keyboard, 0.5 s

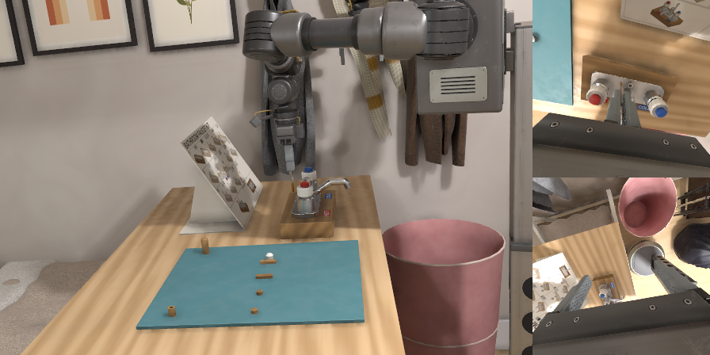R 290 166 1921, 0 100 0, 99 -1 -14, 110. L 26 404 1578, 0 100 -1, 14 1 99, 5. Base. Camera 575, -3 26 96, 99 10 0

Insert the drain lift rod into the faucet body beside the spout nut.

L> d11 f11 w18 x5
